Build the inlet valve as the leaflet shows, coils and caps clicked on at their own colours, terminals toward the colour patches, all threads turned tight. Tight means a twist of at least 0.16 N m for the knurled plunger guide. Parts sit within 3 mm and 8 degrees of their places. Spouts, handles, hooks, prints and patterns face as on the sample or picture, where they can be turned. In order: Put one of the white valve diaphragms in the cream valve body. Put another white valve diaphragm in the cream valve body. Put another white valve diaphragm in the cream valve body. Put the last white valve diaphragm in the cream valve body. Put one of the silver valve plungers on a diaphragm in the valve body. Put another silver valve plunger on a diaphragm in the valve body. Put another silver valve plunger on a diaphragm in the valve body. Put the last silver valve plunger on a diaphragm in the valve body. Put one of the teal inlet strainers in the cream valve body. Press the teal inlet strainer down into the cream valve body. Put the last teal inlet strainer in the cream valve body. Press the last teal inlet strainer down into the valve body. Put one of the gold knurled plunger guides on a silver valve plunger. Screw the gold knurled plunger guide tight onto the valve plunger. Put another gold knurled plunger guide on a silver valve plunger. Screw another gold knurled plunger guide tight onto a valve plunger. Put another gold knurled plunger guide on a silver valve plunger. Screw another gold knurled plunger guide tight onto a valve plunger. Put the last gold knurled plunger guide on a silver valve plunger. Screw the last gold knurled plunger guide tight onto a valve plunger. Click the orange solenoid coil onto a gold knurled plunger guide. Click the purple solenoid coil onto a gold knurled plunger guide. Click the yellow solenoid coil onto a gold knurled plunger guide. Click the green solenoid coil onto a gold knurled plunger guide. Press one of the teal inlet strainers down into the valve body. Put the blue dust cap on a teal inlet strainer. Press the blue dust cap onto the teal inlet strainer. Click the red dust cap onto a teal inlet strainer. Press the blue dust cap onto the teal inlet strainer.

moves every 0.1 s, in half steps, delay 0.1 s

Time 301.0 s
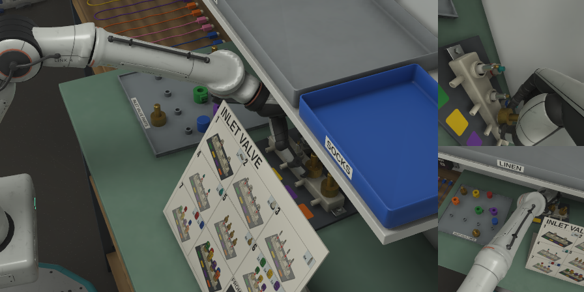C543 R549766524533579448585499553016t522539676i522591678m509562597r486557586l470557578e405681517

R502498500506526502500
R506498500510546504500t501516496m500500496r500501496l500501497
R508496500510562504500
R508496500512568501500m500501496r499502498l500501498
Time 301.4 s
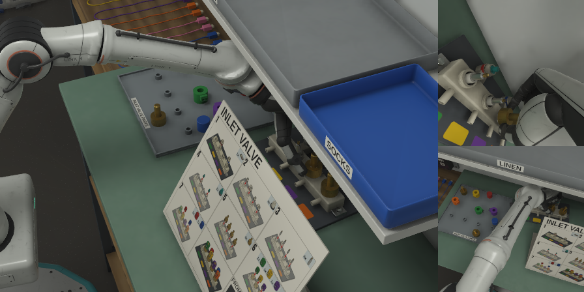C543 R550766524518583447595498530016t522539676i522591678m509562592r486558582l469559574e409683520

R508496498512570499500
R508496496512568499500m500501498r499502499
R506496496510566498500
R504496496508556498500
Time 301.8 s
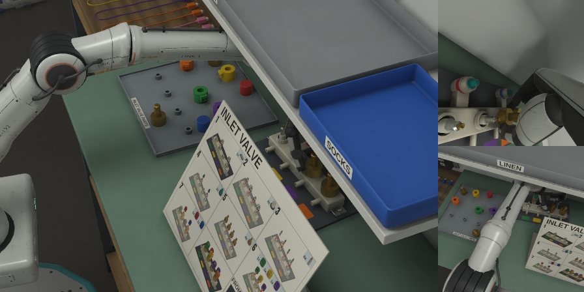C543 R550766524489589455596498472017t522539676i522591678m509564589r485560580l469559573e425700528

R502498496506544498500
R500498498504528498500
hold
hold
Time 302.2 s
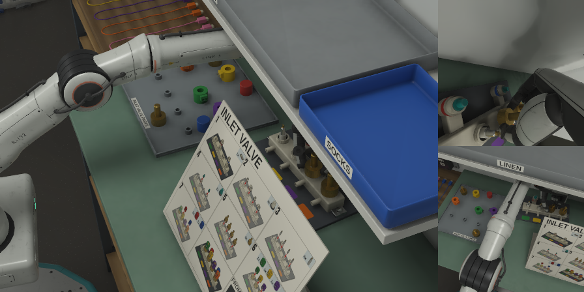C543 R550766524481591462587497451017t521539676i522591678m509564589r485560580l469559573e431710530

hold
hold
Ri502483495r500501499
R498498500500502500500t501508498i501492498
R498498500500500500500t500499500i501500500r500499500
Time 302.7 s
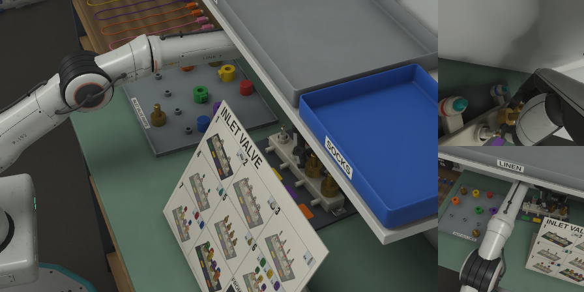C543 R550766524481590461587497452017t521539676i522591678m509564589r485561580l469559573e432711530

R498498500496480502500i500501500r500499500
R496498502492460502500t500499500i500501500
R492498502490446502500t500498500i500502500
R490498502490438502500t500497500i500503500
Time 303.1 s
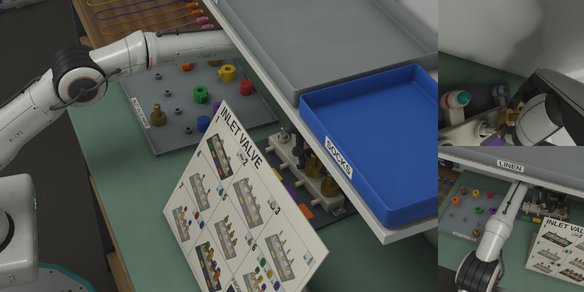C543 R550766524486588456593497465020t521537676i522593678m509564589r486560580l469559573e428704529

R488500503488432501500i500503500m500500501r500500501l500500501
R488500501488428499500t500499500i499504500m500499508r500499502l500500504
R486500499488426497500m500497510r500498508l500499505
R488498499490434496500m500498510r500498506l501498505
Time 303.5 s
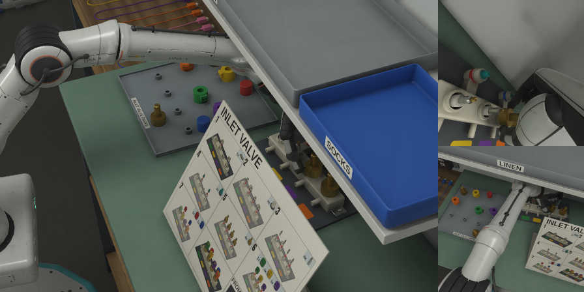C543 R550766524509583445599499514024t521534676i522597678m509563592r486560581l468559574e414688523

R490498496494448496500m500498505l501499504
R494498496498470496500m500500503r500500503l502497505
R498498496502488498500m500500503r500500503l501498504
R498498498r500500503l501499504
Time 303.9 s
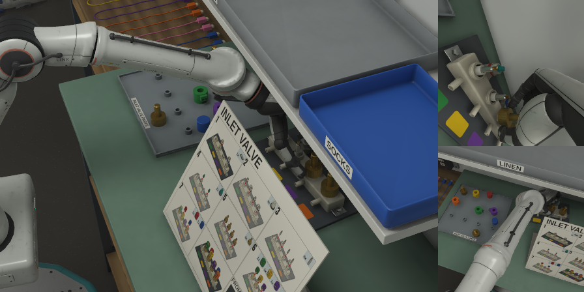C543 R549766524533578447586499551024t521534676i521599678m509560601r486557589l470556582e406681517

Rm499501503r500500503
Rr500500503
Rm500502502
Rm500501501
R498500498
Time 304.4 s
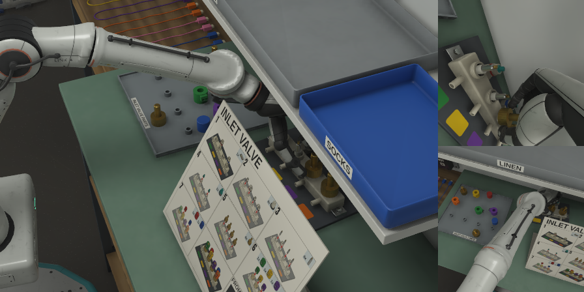C543 R549766524533579448586498552024t521534676i521599678m509561605r486557593l470556585e405681517

hold
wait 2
Rt500503501i500495500
hold
Rt500504500i500494500
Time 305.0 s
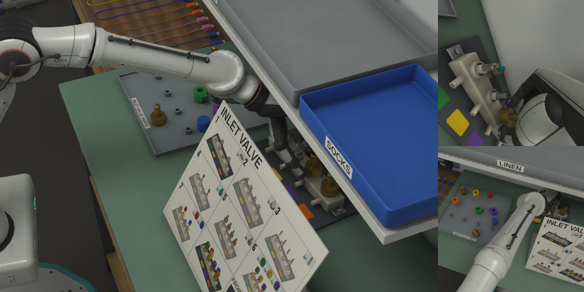C543 R549766524533579448586498552022t521536677i522597678m509562605r486557593l470556585e405681517

Rt500505500i500494500
Rt500505500i500494500
Rt500501499i500497499
Rt501508497i501491497m500500498r500500498l500500498
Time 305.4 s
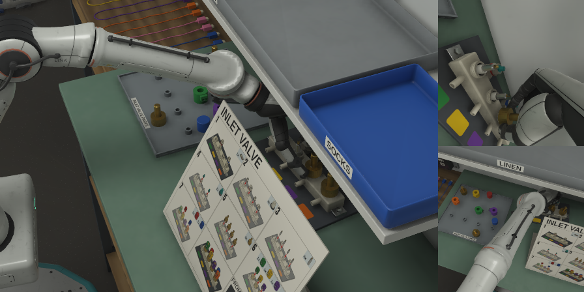C543 R549766524533579448586498552017t521539677i522592678m509562605r486557593l470556585e405681517

Rt501515496i502484495m500500495r500500496l500500496
R498498500t501519495i502481494r500500496l501500496
R498498500500498500500m500500495r500500496l501501496
Ri503482495m500500496r500500496l501501496
R498498500500498500500m500500496r500501496
